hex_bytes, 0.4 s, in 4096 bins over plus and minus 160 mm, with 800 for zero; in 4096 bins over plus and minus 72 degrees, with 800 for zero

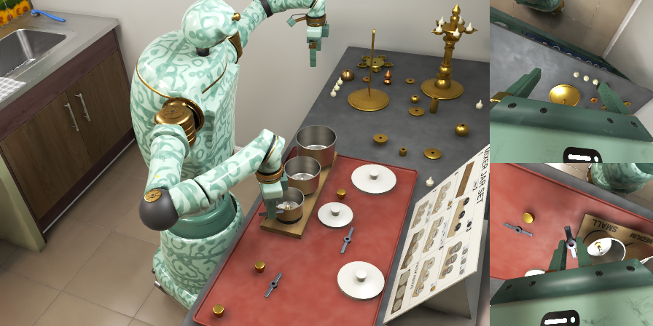R -15 945 944, -1 100 -1, -13 0 99, 19. L 177 874 1642, 0 100 0, 25 0 97, 110. Base. Camera 1061, -6 63 77, 100 9 0

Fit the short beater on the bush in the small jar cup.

5CBA4E80E8027FA65EFFF800800800800800800000800800800
